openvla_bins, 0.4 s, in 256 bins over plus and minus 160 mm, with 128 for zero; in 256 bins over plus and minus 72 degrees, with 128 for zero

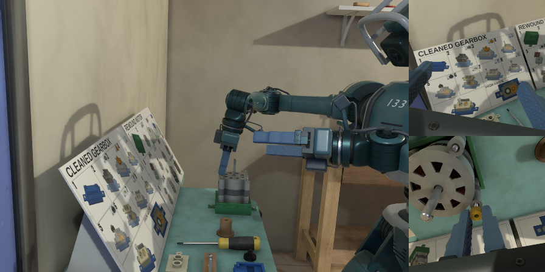R 54 100 1127, -22 95 21, -8 19 -98, 14. L 121 16 734, -93 -4 37, 35 22 91, 110. Base. Camera 453, 4 -98 -20

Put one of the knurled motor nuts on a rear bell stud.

128 136 129 128 128 127 19 128 128 128 128 128 128 255 128 128 128
